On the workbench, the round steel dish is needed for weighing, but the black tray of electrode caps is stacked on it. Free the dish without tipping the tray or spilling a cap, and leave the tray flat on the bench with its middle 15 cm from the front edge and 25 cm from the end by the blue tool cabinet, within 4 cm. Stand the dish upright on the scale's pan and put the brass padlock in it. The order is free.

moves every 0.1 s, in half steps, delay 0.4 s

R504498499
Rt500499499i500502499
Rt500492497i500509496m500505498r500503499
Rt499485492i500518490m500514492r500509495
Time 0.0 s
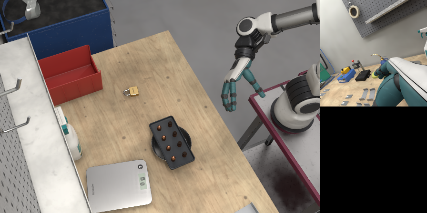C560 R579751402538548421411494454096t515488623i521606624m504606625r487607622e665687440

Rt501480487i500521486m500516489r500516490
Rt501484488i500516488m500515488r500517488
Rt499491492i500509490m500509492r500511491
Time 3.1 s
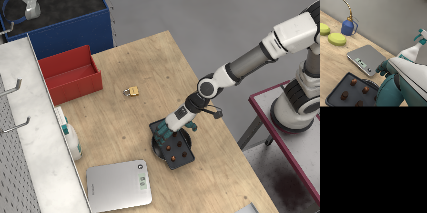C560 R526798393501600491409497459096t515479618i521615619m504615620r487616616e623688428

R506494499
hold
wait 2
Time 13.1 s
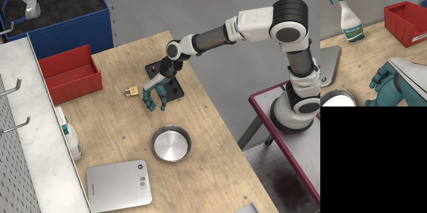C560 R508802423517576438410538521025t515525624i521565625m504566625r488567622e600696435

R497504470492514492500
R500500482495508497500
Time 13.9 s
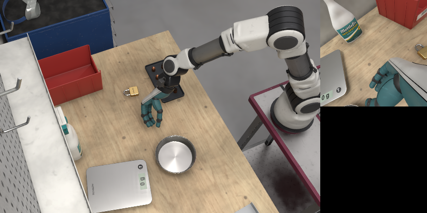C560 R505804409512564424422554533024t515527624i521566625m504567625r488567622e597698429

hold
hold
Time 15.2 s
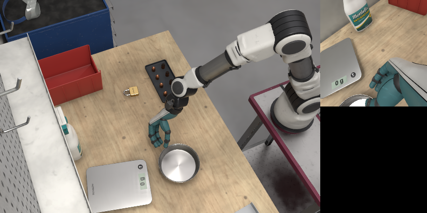C560 R513810389512564424422554533024t515527624i521566625m504567625r488567622e599697425

R504502499e495502497
hold
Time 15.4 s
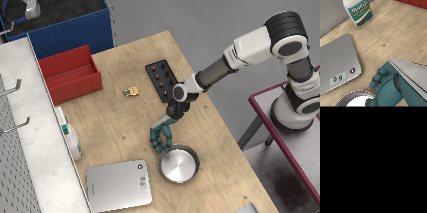C560 R514815388512564424423554533024t515527624i521566625m504567625r488567622e597698424

hold
Rt500505500i500495500m500495500r500496500
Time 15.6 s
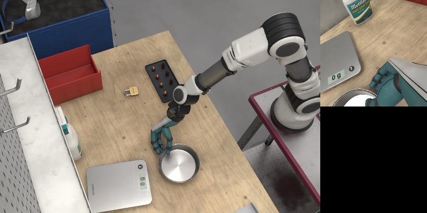C560 R515818388512564424422554533024t515527624i521566625m504567625r488567622e595699424

hold
Rt500505500i500495500m500495500r500495500
Rt500504500i500495500m500495500r500495500
Rt500504500i500495500m500495500r500495500
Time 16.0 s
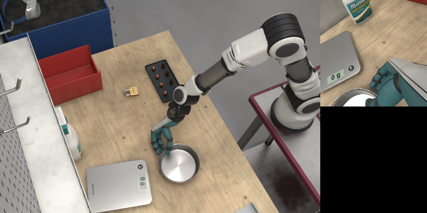C560 R515818388512564424422554533024t515527624i521566625m504567625r488566621e595699424

Rt500504500i500494500m500495500r500495500
Rt500504500i500494500m500495500r500495500
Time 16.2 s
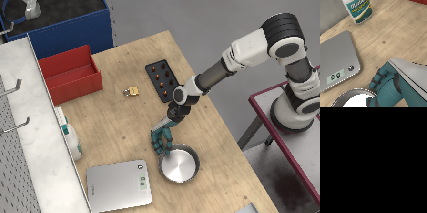C560 R515818388512564424422554533017t515531624i521562625m504563625r488563621e595699424

Rt500504500i500494500m500495500r500495500
Rm500495500r500495500
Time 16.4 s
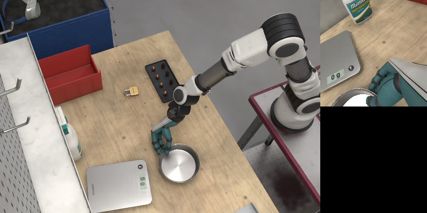C560 R515818388512564424423554533012t515533624i521560626m504561625r488560622e595699424

Rt500506498i500496498m500499499r500495500
Rt502519492i499489494m500497497
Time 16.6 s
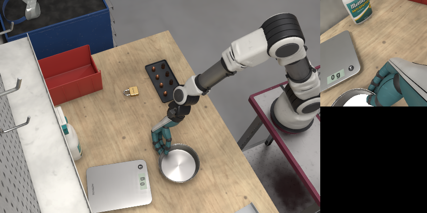C560 R515818388512564424423554533006t515535624i521556626m504557625r488557622e595699424

Rt503529486i499484492m501494496
R502494500t504530485i499482491m501493496
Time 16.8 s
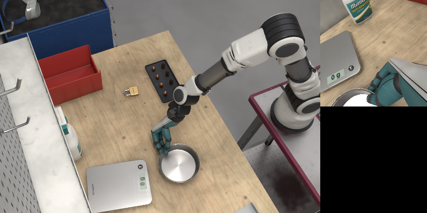C560 R515818388512564424423554533002t515537625i521553626m504554625r488554622e595699424

R502484500m501491496r500499500
R500470500498500500500t503527486
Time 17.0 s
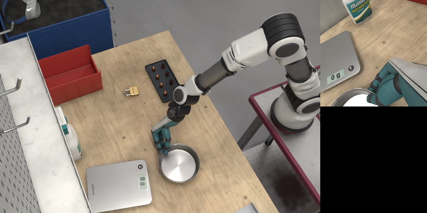C560 R515818388512564424423554533001t515537625i521552626m504553626r488551622e595699424

R495454495i500481491m500490495r501495497
R486444493i500482492r501493496
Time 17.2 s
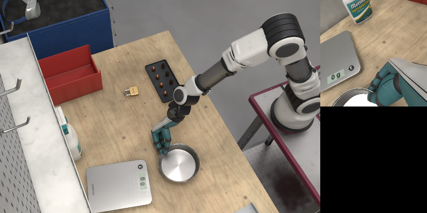C560 R515818388512564424423554533000t515540624i521552625m504553625r488549622e595699424

R477448491
R475462490t505528486i500483492r501496498
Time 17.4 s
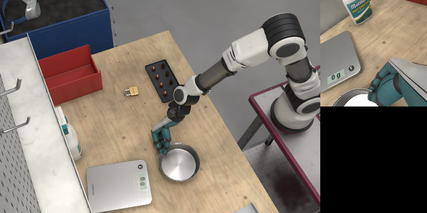C560 R515817388512564424422553533000t515540623i520552625m505554625r488549622e596699424

R482476492
hold
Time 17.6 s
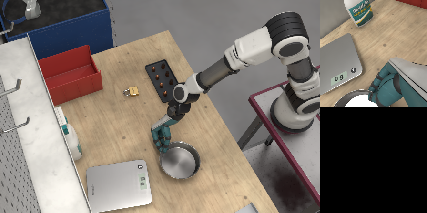C560 R514813387511564424422553533000t514540623i519551625m505554625r488550622e598697423

hold
hold
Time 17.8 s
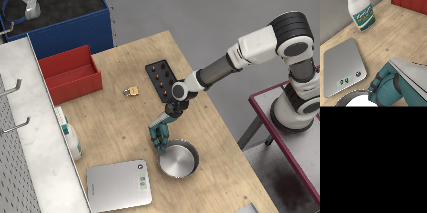C560 R511807386511564424422553533000t514540623i521551625m504554625r487549621e600697423

R488494495500508498500
R471494491500516498500
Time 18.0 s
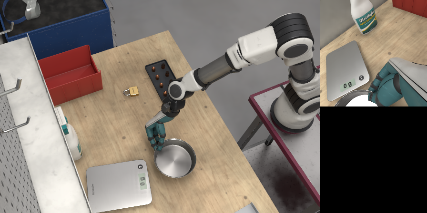C560 R509805385511564424422553533000t514539623i519551625m504554625r488549621e600697422

R457494486498522500500
R451494483498528500500t507529486
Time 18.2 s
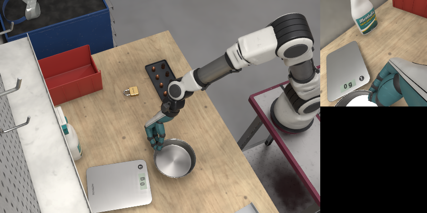C560 R509805386511564424422553533000t514539623i518551625m504554625r488549621e600697422

R441492479500532500500
R437492476500534498500
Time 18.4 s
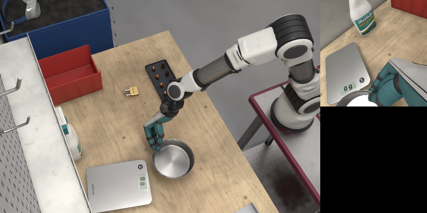C560 R506805385508564423424554536000t514539623i518551625m504554625r488549621e599697421

R433492477500536498500
R435492479500536500500
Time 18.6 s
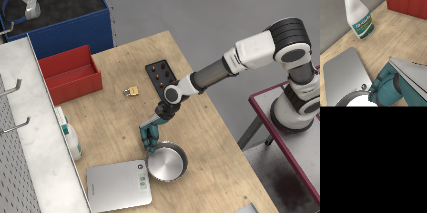C560 R501804383501563423427554543000t514539623i518551625m504554625r488549621e598698419

R434492475500536500500
R435496477498536500500
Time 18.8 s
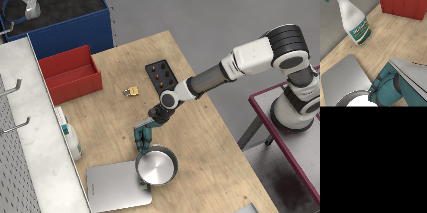C560 R493804381492564423433554551000t514539624i518551625m504554625r488549621e596700414

R439506476498532500500
R446516480500528500500
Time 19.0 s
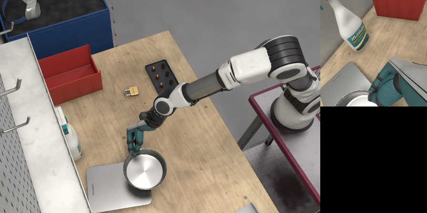C560 R485804379482564425441554560000t514539624i518551625m504554625r488549621e594703408

R462526487500518500500
R478534493499508502500
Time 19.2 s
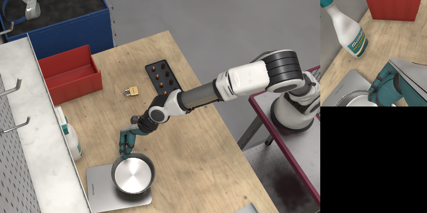C560 R478804377473564428449554567000t514539624i518551625m504553625r488549621e592707399

R492528500498504500500
R498522499500502502500t505522491i502486494m500493497r500498499
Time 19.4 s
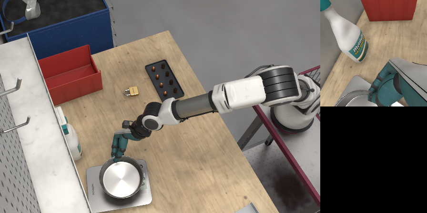C560 R471805374465564432457554573000t514539624i518551625m504553625r488549621e589713391

R501510498t502508497i501495498m500498499r500499500
R504502499498500500500t499499500i499501500m500501500r500502500
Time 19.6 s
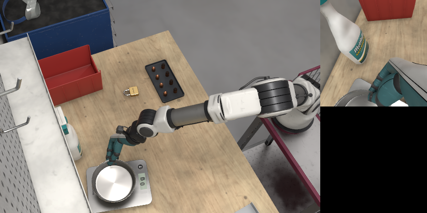C560 R467809373461564434461554575000t514539624i518551625m504553625r488549621e587719385

Rt498497500i496503500m500504500r500504500
Rt499495500i497505500m500506500r500504500
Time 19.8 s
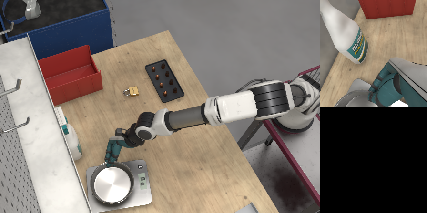C560 R465812373460564434462554575000t514539624i518551625m504553625r488548621e585721384

Rt500489500i499514501m500511501r500512500
Rt500492500i501513500r500510500
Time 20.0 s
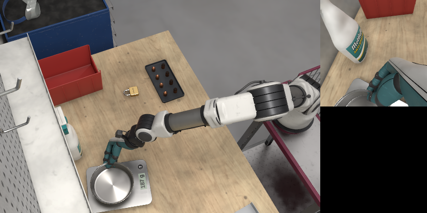C560 R465813373459564435462553576000t516539624i521551625m504553624r488548621e584722384

Ri502508500r500509500
Ri502502499r500507501
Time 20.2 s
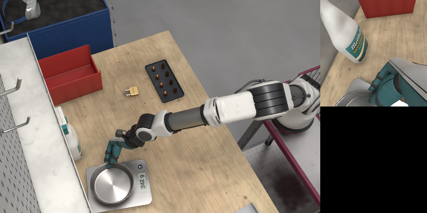C560 R466814373459564434462554575003t514537624i519553625m504555624r488551621e584722384

R502494500t501500501
R501484504
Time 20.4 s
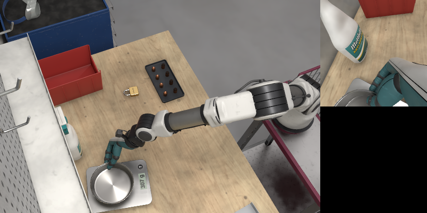C560 R466814373459563434462554575016t514531624i518561626m504562625r488557621e584722384

R502472508t501494500i501506500m500506500r499508500
R503456512t500482500i501518501m500514500r500514500e512490499
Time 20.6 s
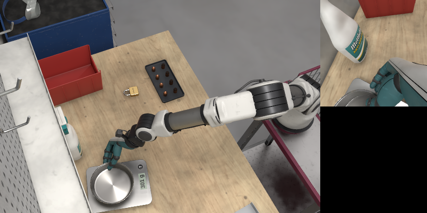C560 R466814373459563434462554575022t514528624i520566626m504565625r488562621e584722384

R504446518t500477500i500522501m500521500r500520500
R511440536505502503500r500517500
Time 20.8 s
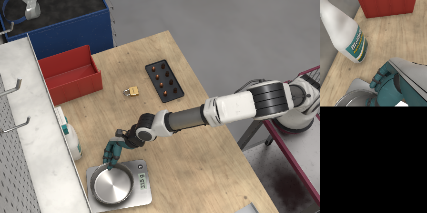C560 R466813373460563434462554575022t515528624i520566625m504565625r488565622e584722384

R520446559510504506500i500508499m500511499r500511500
R531466577512508507500m500505500
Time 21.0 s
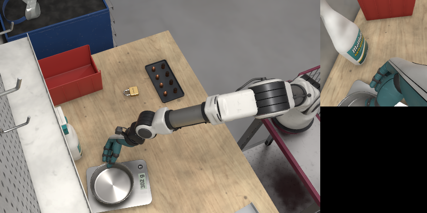C560 R465810374459563434462554575029t515525625i521569625m504568625r488569622e585721385

R537486592515512511500m500502500
R538498600517512512500
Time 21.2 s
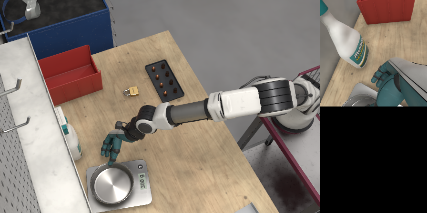C560 R466804377459564435462553576059t515509625i521585626m504582626r488583622e587719385

R540502599519512512500
R540502599519512512500
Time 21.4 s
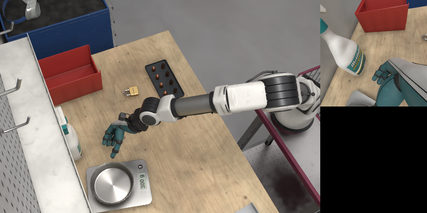C560 R468799384456565438462549578069t515505625i521589626m504588625r488589622e590715387

R539502595517512512500
R541502601517514512500
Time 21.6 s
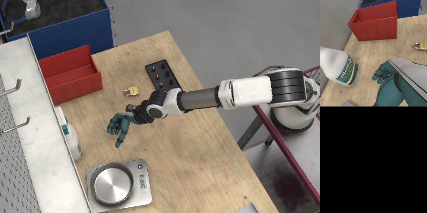C560 R472798395451567444464543583070t515504625i521590625m504589625r488590622e594712388

R540504599519512512500
R540506597519512512500
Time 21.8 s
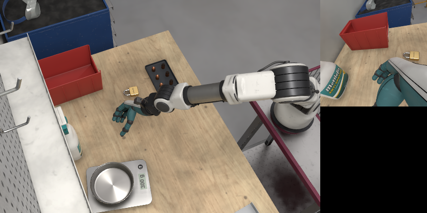C560 R476799406446568451466535587070t515504625i521590625m504589625r488590622e597709390

R538508598517514510500
R536518588517512510500
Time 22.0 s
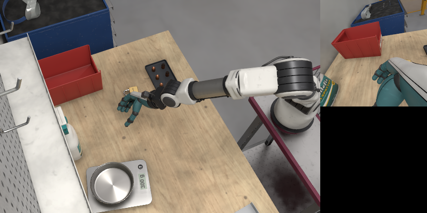C560 R480800417440568458468528591071t515504625i521590625m504589625r488590622e599706393

R534528580517510510500
R528534565514510509500
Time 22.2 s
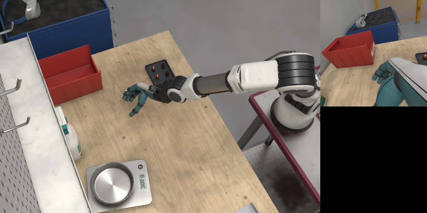C560 R484800429436568466471520594070t515504625i521590625m504589625r488590622e600704396

R522536550510508508500
R516532533508506506500
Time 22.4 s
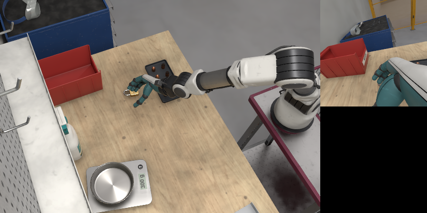C560 R487802439431568473475513596071t515504625i521590625m504589625r488590622e599703399

R511526522507504504500
R506514509
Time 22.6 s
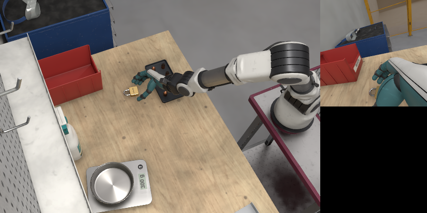C560 R491805448428566480478506597070t515504625i521590625m504589625r488590622e597703403

hold
hold
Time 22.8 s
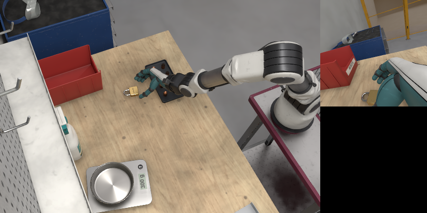C560 R493810453426565484481502598070t515504625i521590625m504589625r488590622e593704405

hold
hold
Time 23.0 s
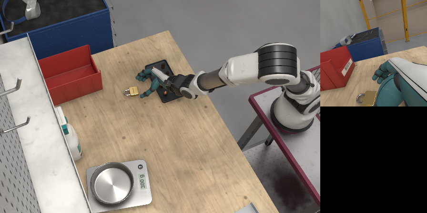C560 R493813455425565486482500598070t515504625i521590625m504589625r488590622e590706405

hold
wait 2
Rm500499500
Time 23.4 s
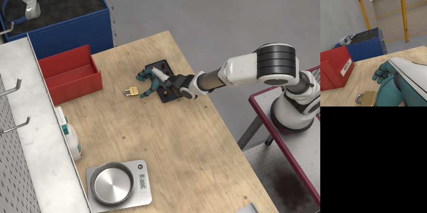C560 R493813455425564486482500598070t515504625i521590625m504589625r488590622e589707405

Rt500496500i499505501m500487497r500493499
Rt500491500i496511500m501466481r500472490
Rt500486499i495513499m502460463r501453467
Rt500488498i495510498m502470459r502460453
Rm501488472r502482459
Rr501497477
